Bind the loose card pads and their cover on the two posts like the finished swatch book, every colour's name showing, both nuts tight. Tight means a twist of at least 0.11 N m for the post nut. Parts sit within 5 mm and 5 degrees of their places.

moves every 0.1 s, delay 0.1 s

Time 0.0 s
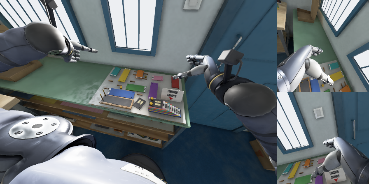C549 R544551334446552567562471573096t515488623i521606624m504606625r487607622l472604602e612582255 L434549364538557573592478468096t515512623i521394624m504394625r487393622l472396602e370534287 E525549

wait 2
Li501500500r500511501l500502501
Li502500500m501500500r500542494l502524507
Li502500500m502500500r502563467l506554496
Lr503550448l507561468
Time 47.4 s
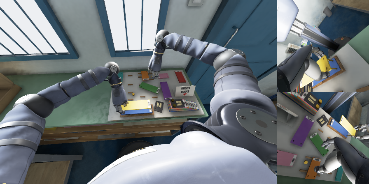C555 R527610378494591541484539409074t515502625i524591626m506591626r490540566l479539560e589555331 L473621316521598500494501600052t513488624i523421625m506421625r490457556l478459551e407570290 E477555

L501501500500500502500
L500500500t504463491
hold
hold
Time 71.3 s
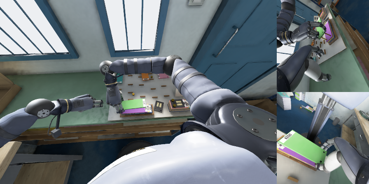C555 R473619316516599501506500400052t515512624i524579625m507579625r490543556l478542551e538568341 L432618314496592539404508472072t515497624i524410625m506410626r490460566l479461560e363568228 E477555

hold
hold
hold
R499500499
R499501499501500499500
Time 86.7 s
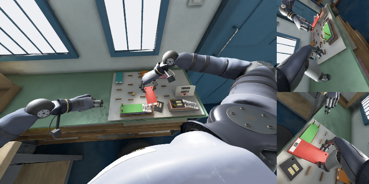C555 R513613338511599497401510490040t512519624i524572625m507576625r490543556l478541551e607558316 L432618314496592539404508472072t515497624i524410625m506410626r490460566l479461560e363568228 E477555

R473499482496468500500
R473499482496468500500
R473498482496468500500e459510524
R473498482496469500500e455506523
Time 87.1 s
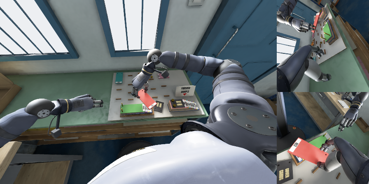C555 R501612331512599497417508444040t512519624i524572625m507576625r490543556l478541551e592565328 L432619314496592539404508472072t515497624i524410625m506410626r490460566l479461560e363568228 E477555

R473498482495469500500
R473498482495469500500
R473498482495468500500
R473498482495468500500
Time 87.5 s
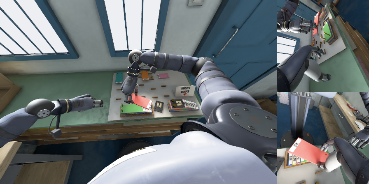C555 R489612323514599496452503412040t512519624i524572625m507576625r490543556l478541551e571568337 L432619314496592539404508472072t515497624i524410625m506410626r490460566l479461560e363568228 E477555

R474499483496470500500
R478500486496475500500
R484503489497481500500e466500501
R491507493498489500500
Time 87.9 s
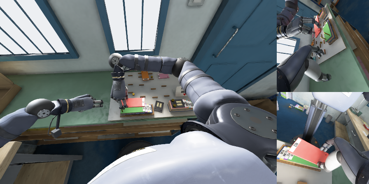C555 R479612317515599495492496400040t512519624i524572625m507576625r490543556l478541551e549570340 L432619314496592539404508472072t515497624i524410625m506410626r490460566l479461560e363568228 E477555

R497510497499495500500
R500508499
hold
hold
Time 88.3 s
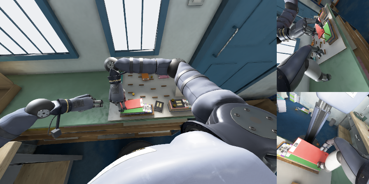C555 R477615316516599495500495400040t512519624i524572625m507576625r490543556l478541551e544571340 L432618314496592539404508472072t515497624i524410625m506410626r490460566l479461560e363568228 E477555

hold
R500500500502501501500
R500500501504501503500
R500501501504501503500
R500502500
